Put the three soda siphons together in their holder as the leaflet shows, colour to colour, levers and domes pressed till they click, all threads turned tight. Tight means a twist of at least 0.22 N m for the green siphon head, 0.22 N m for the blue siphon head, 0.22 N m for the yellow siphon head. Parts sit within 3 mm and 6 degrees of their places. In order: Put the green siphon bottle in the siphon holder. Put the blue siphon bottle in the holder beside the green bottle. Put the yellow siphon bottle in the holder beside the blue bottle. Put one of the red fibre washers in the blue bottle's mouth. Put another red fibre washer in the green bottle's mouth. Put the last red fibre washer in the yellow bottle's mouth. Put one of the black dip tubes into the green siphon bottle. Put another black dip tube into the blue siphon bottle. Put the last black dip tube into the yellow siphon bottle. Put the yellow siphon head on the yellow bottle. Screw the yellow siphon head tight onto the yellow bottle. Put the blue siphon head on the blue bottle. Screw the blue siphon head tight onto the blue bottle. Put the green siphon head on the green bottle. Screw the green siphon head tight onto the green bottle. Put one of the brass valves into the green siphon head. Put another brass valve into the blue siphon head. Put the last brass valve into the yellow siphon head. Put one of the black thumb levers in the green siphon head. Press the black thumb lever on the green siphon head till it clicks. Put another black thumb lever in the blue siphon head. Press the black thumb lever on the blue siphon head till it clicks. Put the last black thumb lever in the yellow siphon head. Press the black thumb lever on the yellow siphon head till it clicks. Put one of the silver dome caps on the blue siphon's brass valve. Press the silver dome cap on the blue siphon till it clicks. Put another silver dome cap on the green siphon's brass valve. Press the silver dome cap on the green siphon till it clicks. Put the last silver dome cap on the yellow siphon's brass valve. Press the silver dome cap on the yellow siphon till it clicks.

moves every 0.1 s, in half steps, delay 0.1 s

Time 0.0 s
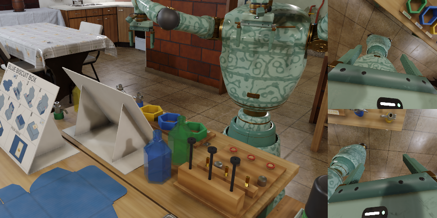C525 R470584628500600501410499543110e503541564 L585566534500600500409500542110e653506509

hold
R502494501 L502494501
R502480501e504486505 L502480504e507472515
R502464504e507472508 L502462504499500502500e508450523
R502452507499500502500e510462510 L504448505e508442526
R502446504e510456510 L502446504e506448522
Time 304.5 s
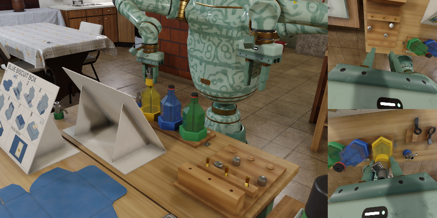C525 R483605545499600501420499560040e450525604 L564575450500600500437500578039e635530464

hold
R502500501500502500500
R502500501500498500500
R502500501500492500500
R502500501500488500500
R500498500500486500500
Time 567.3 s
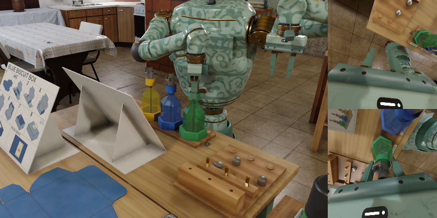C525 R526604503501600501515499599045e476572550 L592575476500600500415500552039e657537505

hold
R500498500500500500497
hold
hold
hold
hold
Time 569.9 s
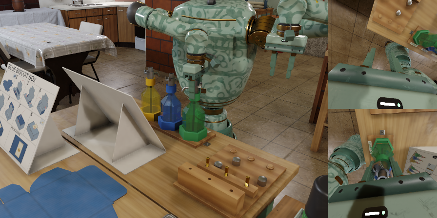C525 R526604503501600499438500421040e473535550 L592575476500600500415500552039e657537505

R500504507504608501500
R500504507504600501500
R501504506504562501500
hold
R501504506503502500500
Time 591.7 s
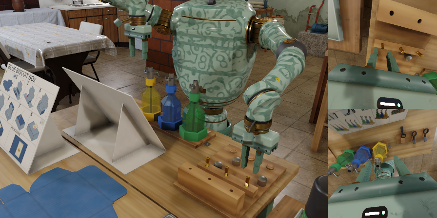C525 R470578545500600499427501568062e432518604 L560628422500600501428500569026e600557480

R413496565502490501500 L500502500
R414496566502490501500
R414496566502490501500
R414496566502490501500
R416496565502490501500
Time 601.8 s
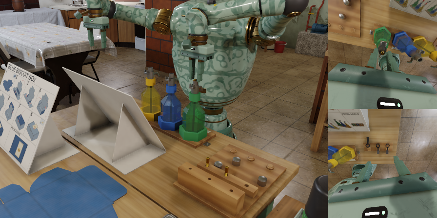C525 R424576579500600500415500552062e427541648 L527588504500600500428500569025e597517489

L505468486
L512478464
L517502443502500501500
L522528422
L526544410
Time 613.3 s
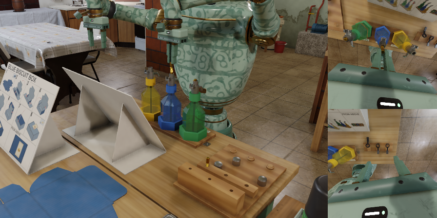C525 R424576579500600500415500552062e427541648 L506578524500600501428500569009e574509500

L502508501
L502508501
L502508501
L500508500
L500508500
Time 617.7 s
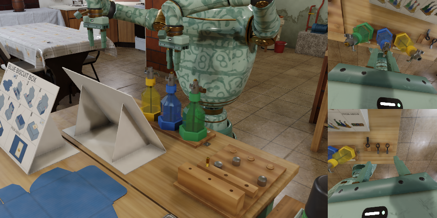C525 R424576579500600500415500552062e427541648 L508583519500600500428500569025e575512498

L534518403
L535526402497500500500
L535532404497500500500
L534540406
L532550409
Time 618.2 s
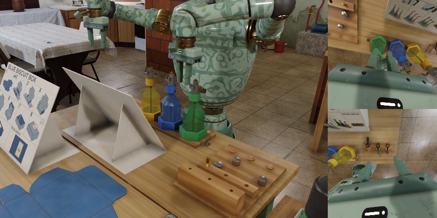C525 R424576579500600500415500552062e427541648 L517590493500600500428500569025e588520489

L532558412
L532558412
L531556414
L530556415
L530558415
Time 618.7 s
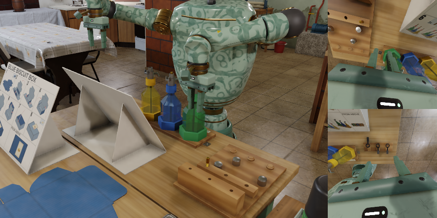C525 R424575579500600500415500552062e427541648 L526606470500600500428500569025e595534483

L530558415
L529556417
L525556424
L516554447
L507548470
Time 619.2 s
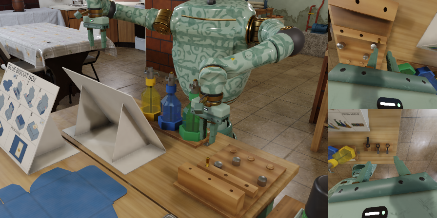C525 R424576579500600500415500552062e427541648 L534622448500600501428500569025e596547481

L502532487
L500518497
hold
hold
hold
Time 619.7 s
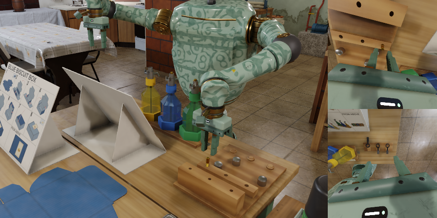C525 R424576579500600500415500552062e427541648 L534628445500600500428500569025e595552481

L500500500
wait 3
L502508504
L504518508
L502522507
L502518501
L502514501
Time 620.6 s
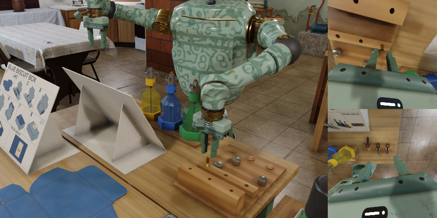C525 R424576579500600500415500552062e427541648 L535632446500600500428500569025e595554481

L500510503
hold
L500502500
hold
hold
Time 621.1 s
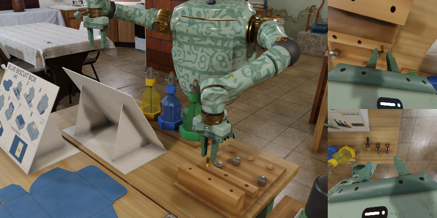C525 R424576579500600500415500552062e427541648 L535634447500600500428500569025e595556481

L502498501500500500475
Le497492500
hold
L500498500
hold
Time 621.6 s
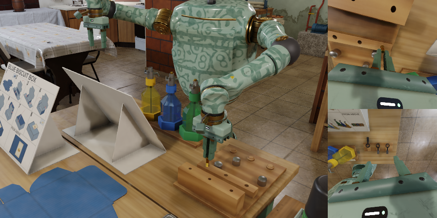C525 R424575579500600500415500552062e427541648 L535634446500600500428500569009e594555481

hold
L500476500
L500452503
L499426504
L496410512
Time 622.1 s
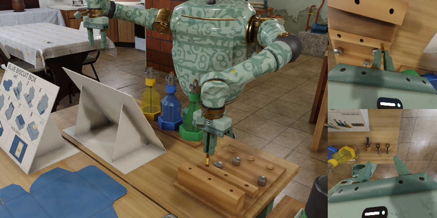C525 R424576579500600500415500552062e427541648 L535628447500600500428500569009e595552481

L486414532
L474430556
L463442574
L459446584e486454509
L459448587e479452512
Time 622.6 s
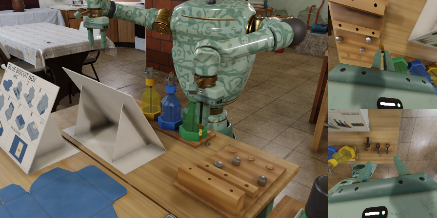C525 R424576579500600500415500552062e427541648 L528608459500600499428500569009e597540482

L459448587e475454514
L458448588e470452518
L458448588
L458448588
L458450588
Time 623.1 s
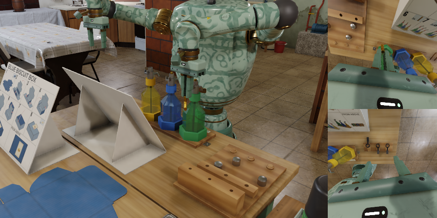C525 R424575579500600500415500552062e427541648 L517594482500600499428500569009e589527486

L458448585
L456448587
L458448588
L459450587
L458456588
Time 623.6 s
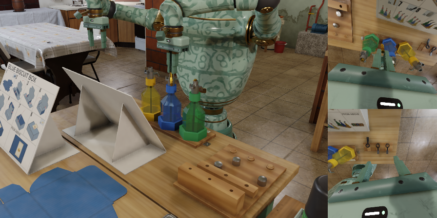C525 R424576579500600500415500552062e427541648 L505580506500600499428501569009e578515494

L456466591
L453476595
L453480595
L456482591e445496549
L459486587e446514537
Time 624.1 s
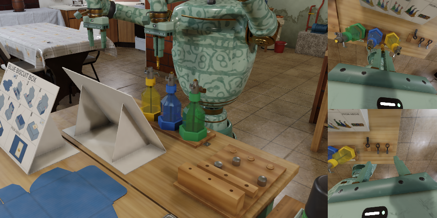C525 R424576579500600500415500552062e427541648 L493573528500600499428501569009e563508508

L465496571e451524526
L475504551e466518520
L486508529
L494506515
L499504504
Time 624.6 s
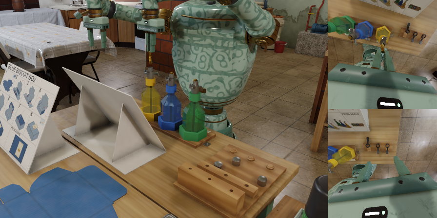C525 R424576579500600500415500552062e427541648 L485573545500600500428500569009e552512515

hold
hold
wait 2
L500502500
L499506502502500501500
L499510502
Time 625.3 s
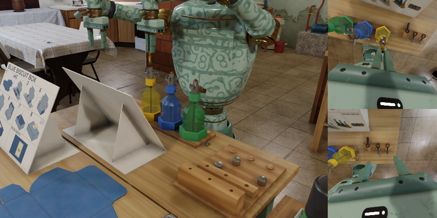C525 R424576579500600500415500552062e427541648 L485573545500600500428500569009e551512516

L500510500502500501500
L500510500
L502510501
L502510501
L500508500
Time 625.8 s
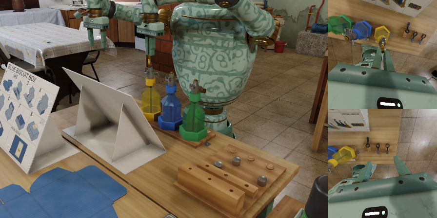C525 R424576579500600500415500552062e427541648 L484576545499600501428499569009e551514514

L502498501
hold
L500500500
hold
hold
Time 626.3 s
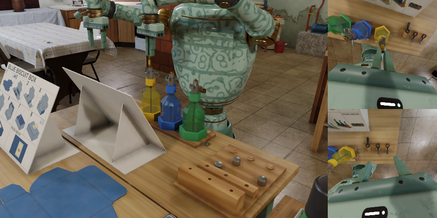C525 R424576579500600500415500552062e427541648 L484577545499600501428499569009e551514514

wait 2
L501498498
L500500497
L502500497
L504500498
L506500502
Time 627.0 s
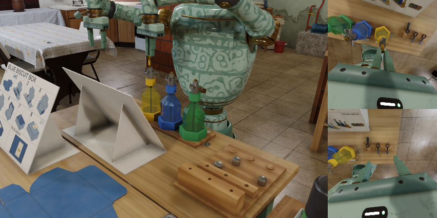C525 R424576579500600500415500552062e427541648 L485577545499600501428499569009e551514514

L506500505
L502500507
L499500509
L494500505
L492498501
